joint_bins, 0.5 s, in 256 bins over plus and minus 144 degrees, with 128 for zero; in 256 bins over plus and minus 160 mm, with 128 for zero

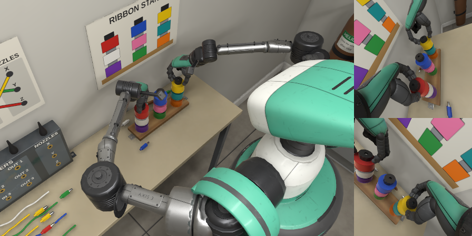R joints 81 57 -90 103 58 -54 43, 539 -193 163, -1 -1 -100, 97 23 -1, 38, tips 15 20 124, 24 73 125, 6 74 125, -10 42 58, -22 41 52. L joints 78 31 -83 86 78 -52 1, 540 6 164, 0 1 -100, -59 81 1, 39, tips 14 -20 125, 24 -74 125, 7 -74 126, -10 -42 58, -22 -41 52. Torso joints 363. Base. Camera -37 484 1081, 39 -46 -80, -71 -70 7

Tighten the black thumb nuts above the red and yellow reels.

127 125 131 112 168 127 60 108 128 128 128 128 128 128 128 128 128 128 127 132 128 128 130 125 122 130 133 99 107 179 107 128 128 128 128 128 128 128 128 128 128 128 132 129 130 132 128 128 128 128
